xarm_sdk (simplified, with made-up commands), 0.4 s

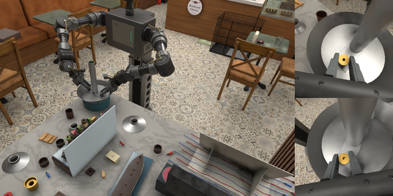R 524 2 126, -39 46 -80, 76 64 0, 24. L 515 125 126, 42 -59 -69, -82 -57 -1, 24. Base. Camera 1285 993 1036, -65 -41 -64, -57 82 5
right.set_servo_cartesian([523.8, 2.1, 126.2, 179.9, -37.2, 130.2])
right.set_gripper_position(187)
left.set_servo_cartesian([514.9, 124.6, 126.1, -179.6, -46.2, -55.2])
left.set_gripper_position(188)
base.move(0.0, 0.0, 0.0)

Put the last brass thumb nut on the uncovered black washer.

right.set_servo_cartesian([524.9, 1.7, 126.0, 179.8, -37.1, 130.2])
right.set_gripper_position(117)
left.set_servo_cartesian([515.1, 124.6, 123.0, -180.0, -45.8, -54.9])
left.set_gripper_position(304)
